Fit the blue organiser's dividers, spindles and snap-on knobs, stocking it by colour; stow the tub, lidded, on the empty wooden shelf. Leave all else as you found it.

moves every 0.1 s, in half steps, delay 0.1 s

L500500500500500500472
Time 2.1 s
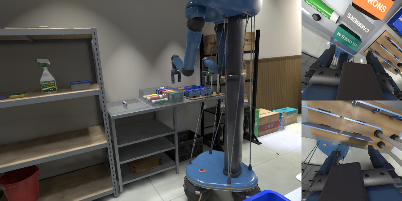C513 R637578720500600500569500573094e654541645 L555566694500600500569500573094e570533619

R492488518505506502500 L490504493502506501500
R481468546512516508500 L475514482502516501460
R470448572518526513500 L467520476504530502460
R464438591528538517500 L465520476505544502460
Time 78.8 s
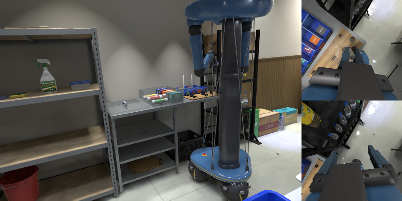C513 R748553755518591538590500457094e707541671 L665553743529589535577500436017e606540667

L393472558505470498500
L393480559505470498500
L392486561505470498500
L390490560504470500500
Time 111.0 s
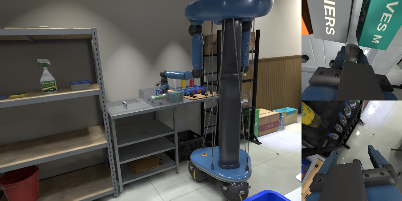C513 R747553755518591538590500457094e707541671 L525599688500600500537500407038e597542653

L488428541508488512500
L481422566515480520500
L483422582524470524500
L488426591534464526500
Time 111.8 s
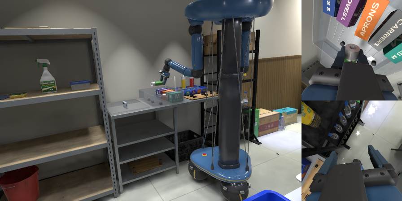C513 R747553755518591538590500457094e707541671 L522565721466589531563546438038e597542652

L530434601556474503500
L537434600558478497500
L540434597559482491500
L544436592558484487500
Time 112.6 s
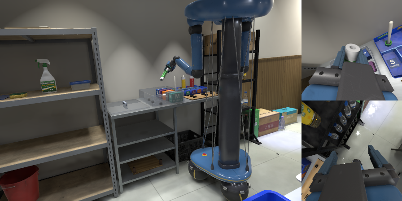C513 R747553755518591538590500457094e707541671 L538538760459549577580559505038e596542651

L553446578553500469500
L554450575551502468500
L555450573550506466500
L555452573547508464500
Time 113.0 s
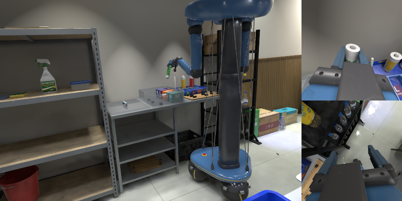C513 R747553755518591538590500457094e707541671 L550526778466524591591533525038e595542654

L554464570538510469500
L550478564528512477500
L533500543517508486500
L516520523507504494500
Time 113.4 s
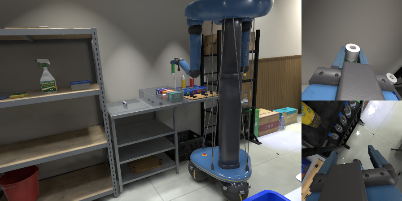C513 R747553755518591538590500457094e707541671 L561518793476502597597503524038e593542662

L506520507
L500508500
L498500499500500500500
L498500499
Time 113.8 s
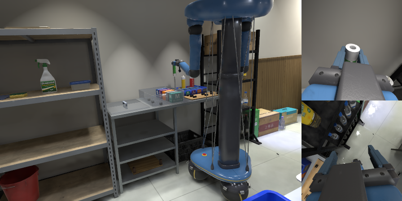C513 R747553755518591538590500457094e707541671 L564521796478500598598500522038e593542663

hold
hold
hold
L498512499
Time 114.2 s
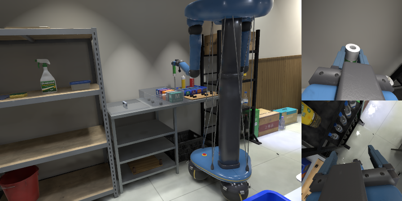C513 R747553755518591538590500457094e707541671 L563521796478500598598500522038e593542663

L498524499
L498534499
L500540500
L500560500
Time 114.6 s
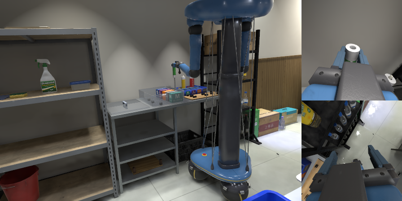C513 R747553755518591538590500457094e707541671 L563527796478500598598500522038e593542662

L500582500
L501594498
L501600498
L498600499
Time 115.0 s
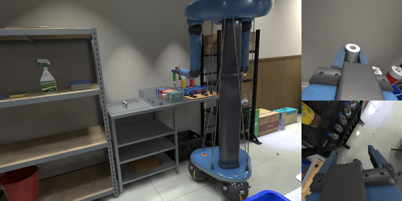C513 R747553755518591538590500457094e707541671 L563545796478499598598500522038e593542661

L498596499
L501578498
L502556501
L500538500
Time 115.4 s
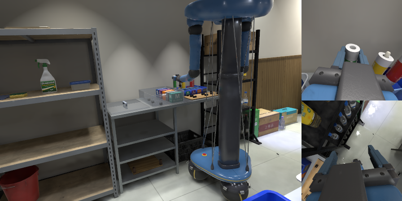C513 R747553755518591538590500457094e707541671 L563564796478499598598500522038e593541664

L501528498500500500518
L500514500
hold
hold
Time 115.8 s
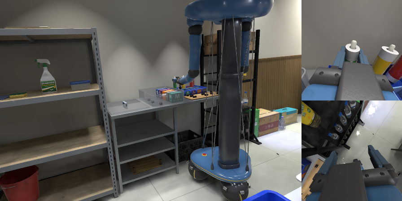C513 R747553755518591538590500457094e707541671 L563569796478499598598500522038e592541666

hold
hold
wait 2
L505482474
L508466447498500499497
